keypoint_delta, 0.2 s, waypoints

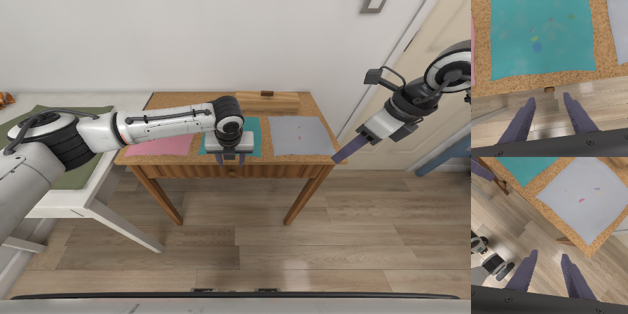R 310 359 312, -11 98 18, 82 -1 57, 49. L -16 463 361, 0 97 26, 100 0 0, 58. Base. Head 0 50. Camera 1297, 0 77 64, 100 0 0

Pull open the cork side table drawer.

R500500500 L500535502495500501504500501 B500500500 E501500
